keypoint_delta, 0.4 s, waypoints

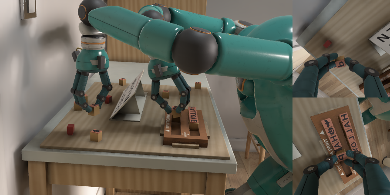R 87 310 985, 30 95 -3, 88 -29 -39, 17, tips 0 -17 145, 12 19 147, -12 15 146. L -129 293 934, -1 100 0, 75 1 67, 18, tips 0 17 145, 12 -16 146, -12 -19 147. Base. Camera 382, 1 28 96, 100 -3 0

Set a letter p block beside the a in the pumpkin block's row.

R498514503512495491485504502t500503499i500495498m500501500 L500500500488500491510501511t500497499i500500500m500504499 B500500500
